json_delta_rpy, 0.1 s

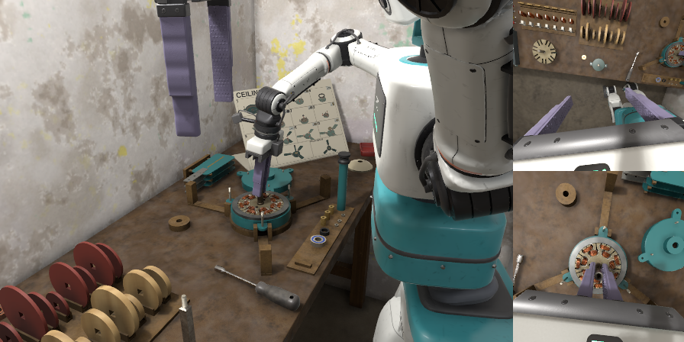R 420 -302 99, 15 -5 -99, -28 -96 0, 16. L 362 251 492, 0 0 -100, 0 -100 0, 128. Base. Camera 204 715 626, 19 -89 -41, -98 -20 -3

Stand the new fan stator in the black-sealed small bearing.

{"right": {"position": {"x": 0.6, "y": -0.3, "z": 2.5}, "grip": 0.00}}
